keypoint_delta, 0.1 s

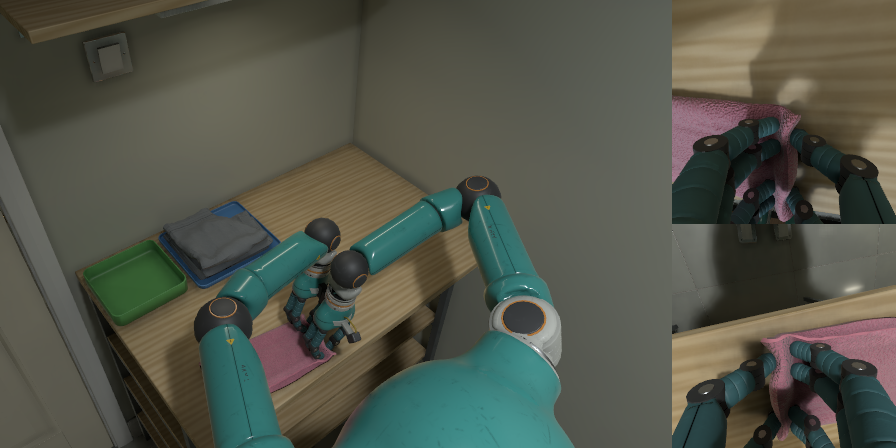R 16 1000 704, -18 98 -6, -82 -18 -54, 11, tips 0 -15 146, 12 13 147, -12 13 147. L -27 1000 772, -14 98 -16, 83 20 53, 8, tips 0 14 146, 12 -12 147, -12 -10 147. Base. Camera 1820, 3 67 74, 100 -4 0

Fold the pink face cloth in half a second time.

R499501498488499495506502507t500505500i500495500m500494500 L500502499490498495503501503t500498499i500506499m500506499 B500500500
